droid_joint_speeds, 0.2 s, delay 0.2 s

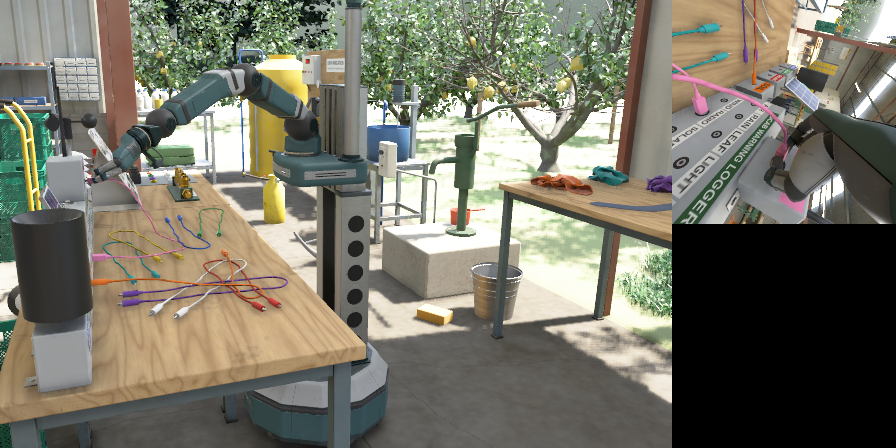R joints -39 57 56 1 -73, 739 509 222, 87 -4 -49, 2 100 -3, 5, tips 23 32 107, 18 60 108, 7 45 63. Torso joints 657. Base. Camera 696 2003 482, -35 -90 -25, -93 36 1

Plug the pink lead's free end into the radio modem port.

[0.00, 0.03, -0.05, 0.02, 0.00, 1.00, 0.000, 0.000, 0.000, 0.000, 0.000, 0.000, 0.000, 0.000, 0.000, 0.000, 0.000, 0.000, 0.00]
